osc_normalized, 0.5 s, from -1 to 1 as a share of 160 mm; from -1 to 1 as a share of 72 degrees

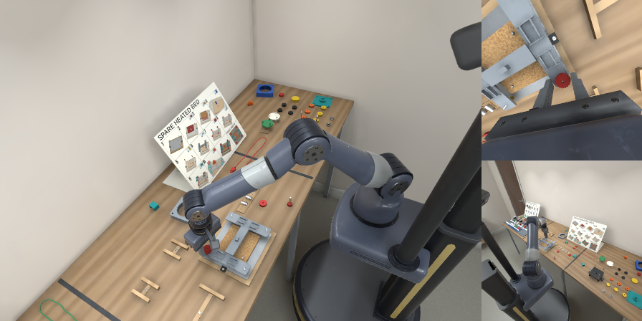R 496 413 881, 0 1 -100, 19 98 1, 37. Base. Camera 110 768 1753, 39 -60 -70, -87 -49 -6

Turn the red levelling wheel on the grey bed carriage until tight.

[0.000, 0.002, 0.000, -0.002, -0.006, 0.754, 0.33, 0.000, 0.000, 0.000]
